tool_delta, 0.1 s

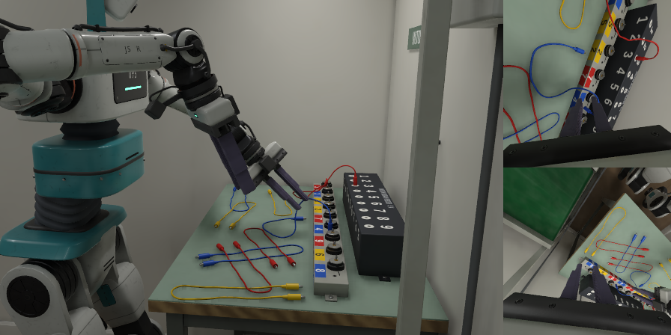R -13 220 825, 39 91 16, -37 0 93, 26. L 133 375 1219, 71 71 -3, 66 -63 41, 22. Base. Camera 1251, 0 22 97, 100 -1 0

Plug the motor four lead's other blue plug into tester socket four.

R500500500 L526502489500503545500 B500500500
